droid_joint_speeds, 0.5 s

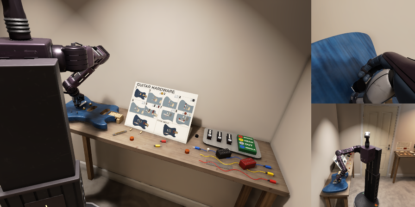R joints 85 27 -135 106 31 -67 131, 474 -119 82, -1 0 -100, 94 -34 -1, 29, tips 12 19 104, 20 60 105, 6 60 105, -8 34 55, -18 33 50. Torso joints 838. Base. Camera -713 -203 657, 83 -35 -44, -36 -93 7

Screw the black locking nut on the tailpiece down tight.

[-0.05, 0.45, 0.13, -0.22, -0.18, 1.49, -1.90, 0.64, 0.000, 0.000, 0.000, 0.000, 0.000, 0.000, 0.000, 0.000, 0.000, 0.000, 0.000, 0.000, 0.000, 0.000, 0.000, 0.001, 0.000, 0.000, 0.000]
